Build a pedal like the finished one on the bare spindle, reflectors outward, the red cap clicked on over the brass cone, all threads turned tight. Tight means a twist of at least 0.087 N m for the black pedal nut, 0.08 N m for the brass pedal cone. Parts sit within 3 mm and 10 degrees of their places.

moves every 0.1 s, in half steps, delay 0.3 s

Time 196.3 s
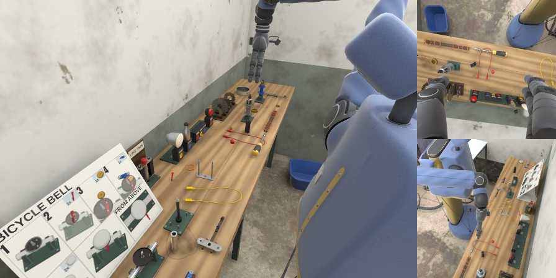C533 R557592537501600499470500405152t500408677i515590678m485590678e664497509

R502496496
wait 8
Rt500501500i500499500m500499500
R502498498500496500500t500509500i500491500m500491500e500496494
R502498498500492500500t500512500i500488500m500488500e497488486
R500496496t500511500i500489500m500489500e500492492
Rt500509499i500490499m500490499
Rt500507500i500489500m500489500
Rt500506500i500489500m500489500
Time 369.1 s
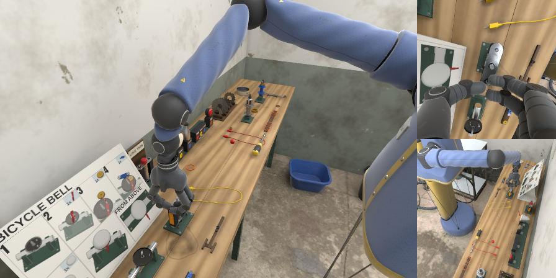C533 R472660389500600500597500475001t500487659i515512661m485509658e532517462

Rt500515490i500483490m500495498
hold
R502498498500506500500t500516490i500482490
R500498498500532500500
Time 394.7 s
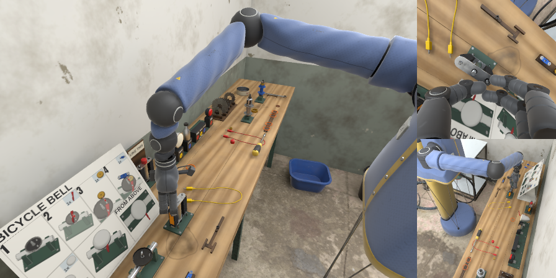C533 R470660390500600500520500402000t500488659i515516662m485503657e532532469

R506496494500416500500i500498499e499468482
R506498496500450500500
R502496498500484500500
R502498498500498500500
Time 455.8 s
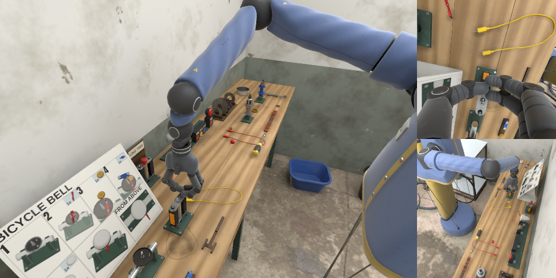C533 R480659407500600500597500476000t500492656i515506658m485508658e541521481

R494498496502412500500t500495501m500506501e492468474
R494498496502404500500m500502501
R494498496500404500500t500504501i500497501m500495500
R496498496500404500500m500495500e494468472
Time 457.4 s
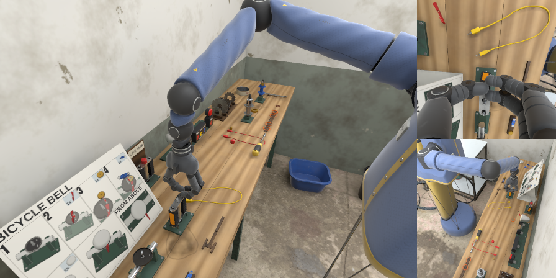C533 R480659407500600500591500458000t500492656i515507658m485508659e541522481

R494498496500404500500t500497501
R494498496500406500500t500497501m500501500
R496498496500426500500t500498501
R498498496500452502500
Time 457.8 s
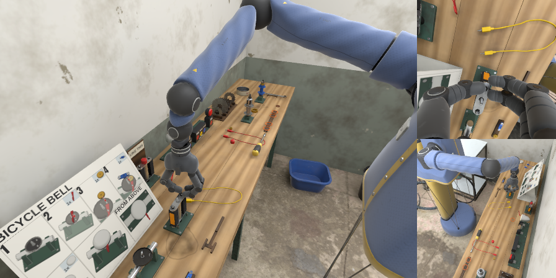C533 R480660407500600500599500485003t500487657i515512659m485512660e541518479

R502500498500476500500t500500501
R502498498500492500500t500501500
hold
hold
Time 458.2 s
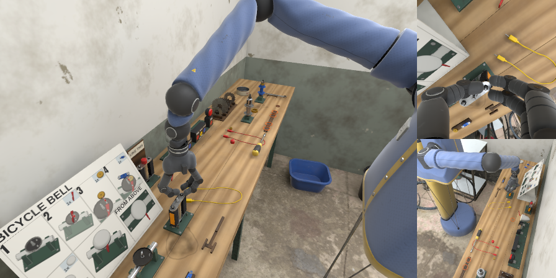C533 R478659406500600500587500548008t500483659i515514660m485514660e540513475

R498498496500484500500e495496488
R496498496500470500500t500505500i500496500m500496500
R498498496502476500500i500495500m500495500
Rt500505500i500495500m500495500
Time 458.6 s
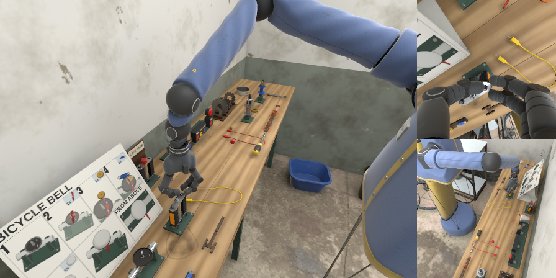C533 R478660407500600500586500552007t500484659i515514660m485514660e540513475

Rt500500499i500498500m500499500
R502498498500508500500t500506496i500497498m500495497
R502498500500534500500t500511492i500493495m500490494
R504496500500554502500t500516489i500489493m500487492
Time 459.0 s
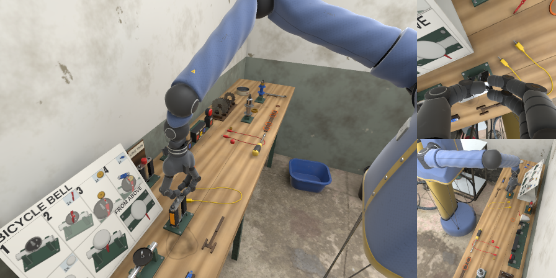C533 R478660406500600501576499565002t500487660i515510660m485512661e539510472

R504496500500540502500m500486491
R502496498500514500500t500516489i500494497m500484491
Rt500516489m500483490
Ri500495498m500482490
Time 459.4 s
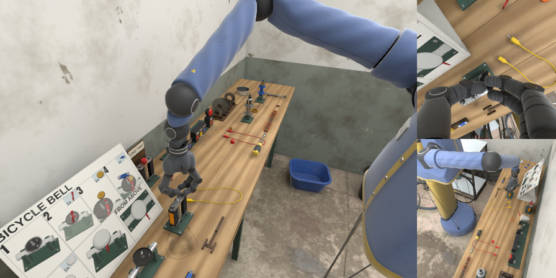C533 R478659406500600500589500545000t500488659i515504656m485513661e540513475

R502496500500506500500t500516489
R504498500500540500500e500514508
R506498500500570500500
R506498500500552500500
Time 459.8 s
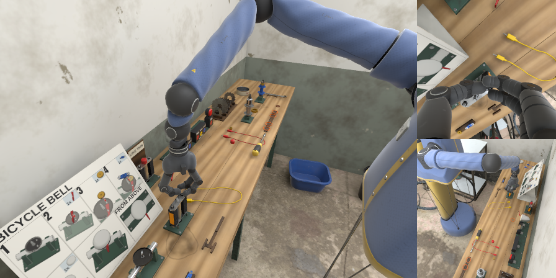C533 R478659406500600500592500540000t500489659i515501656m485513662e540514475

hold
hold
hold
R504498498500530500500
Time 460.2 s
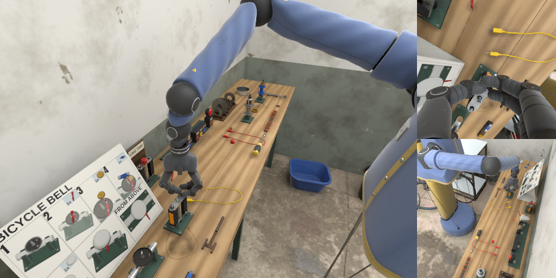C533 R479659407500600500600500508000t500489660i515501656m485513662e541517478

R504498498500556500500t500517489i500495497m500481489
R504498498500540500500
R502498498500514500500
hold
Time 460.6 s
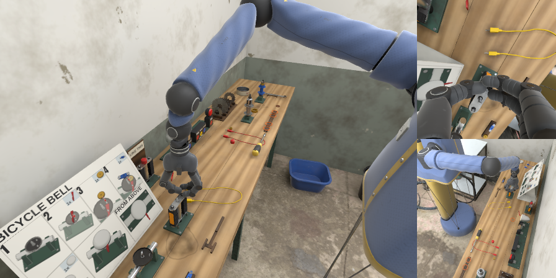C533 R479659407500600500600500495000t500489660i515501656m485513662e541519479

Ri500494497m500479488
R502498498500504500500
R504498498500530500500e500510504
R504498498502554500500
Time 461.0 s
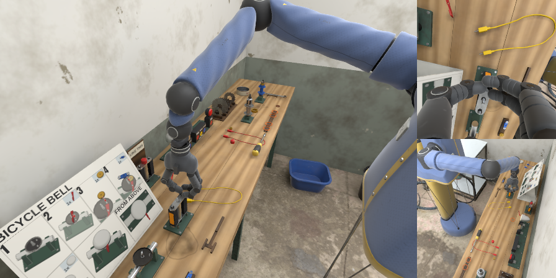C533 R479659407500600500597500477000t500489660i515501656m485514662e541521481

R504498498502540500500
R502498496500514500500
hold
hold
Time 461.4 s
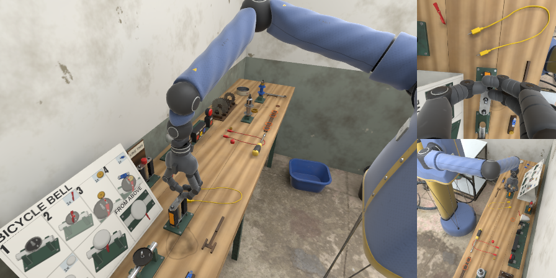C533 R480659407500600500592500462000t500489660i515501657m485514662e541523481

Rt500509495i500497498m500489494
Rt500499500i500499500m500499500
R500498498500498500500t500498500i500502500m500501500
R500498498500492500500t500497500i500503500m500503500
R498498498500462500500t500496500i500504500m500505500
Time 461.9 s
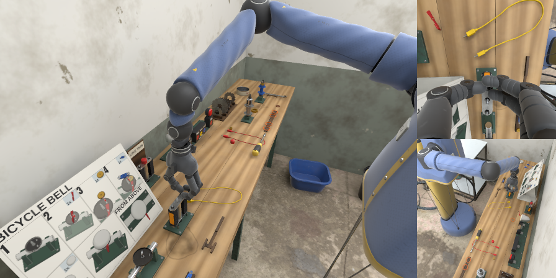C533 R480659407500600500587500451000t500489660i515501657m485514662e541524482

R496496498500430502500t500495499i500509501m500505499e497472484
R496496498500414502500t500497499i500509502m500500499
R496496496502410500500i500508502m500497498
R496498496502408500500t500501499i500505502
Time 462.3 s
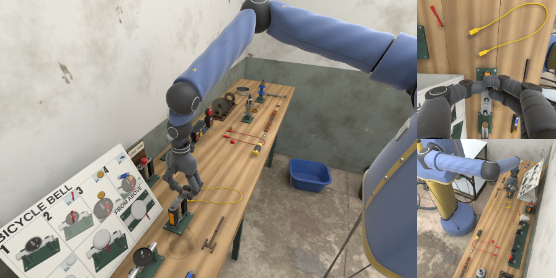C533 R479659407500600500593500463001t500486660i515503657m485516662e541522481

R496498494500416500500e495474476
R498498496500450500500i500502501
R500498498500484500500
hold
